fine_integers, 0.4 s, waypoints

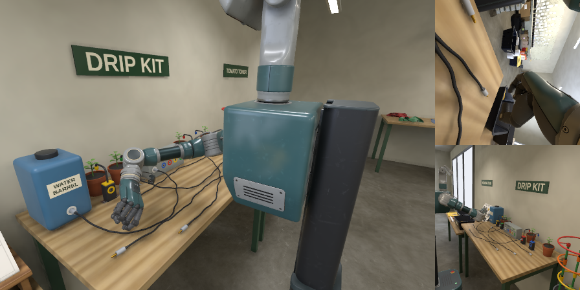R 430 169 83, 10 70 -71, -99 15 0, 14, tips 17 27 107, 17 68 108, 6 44 74, -10 40 66, -21 39 59. Base. Camera -75 457 513, 48 -82 -31, -86 -51 2
43032,16918,8310,-16067,18714,6709,1398,1726,2663,10659,1745,6756,10770,630,4367,7421,-970,4014,6602,-2132,3880,5934,0,0,0

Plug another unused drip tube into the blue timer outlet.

42483,17936,8235,-16332,18514,6849,1418,1735,2643,10660,1744,6799,10767,628,4353,7355,-976,4014,6615,-2075,3898,5918,16,-5,0
